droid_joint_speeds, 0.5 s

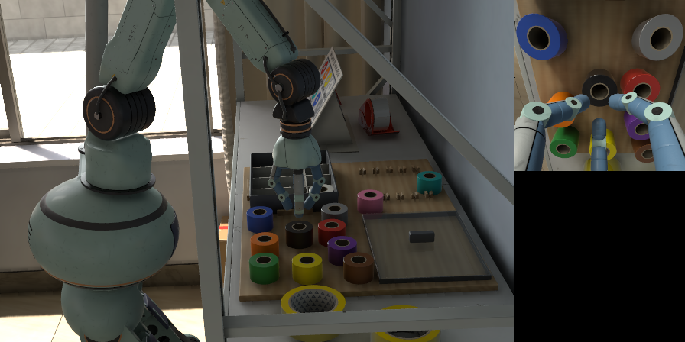R joints 44 16 115 8 44 -9, 299 -298 97, 0 0 -100, 76 -65 0, 27, tips 0 -21 146, 19 10 147, -19 10 147. Torso joints 281. Base. Camera -1 -1599 736, 15 91 -39, 98 -19 -5

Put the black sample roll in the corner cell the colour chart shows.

[-0.08, 0.02, 0.09, 0.01, -0.12, 0.06, 0.81, 0.000, 0.000, 0.000, 0.000, 0.000, 0.000, 0.000, 0.000, 0.000, 0.000, 0.000, 0.000, 0.000]
